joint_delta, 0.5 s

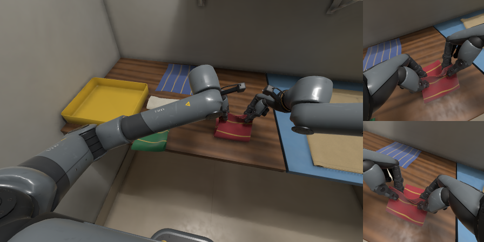R joints 104 78 -124 123 62 -25 92, 556 -144 96, -16 38 -91, 99 0 -17, 0, tips 17 35 125, 24 52 125, 6 49 125, -14 43 56. L joints 45 28 -50 110 35 -81 80, 550 -64 95, -17 -39 -90, -98 0 18, 0, tips 17 -37 124, 24 -52 125, 6 -50 125, -14 -43 56. Torso joints 597. Base. Head 11 50. Camera 125 15 547, 62 13 -77, 20 -98 0

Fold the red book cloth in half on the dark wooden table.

R465361558305894452207501t502526491i499487495m500489494r500500500 L552450524317624517421501t502478492i499515494m500512493r500500500 T499 B500500500
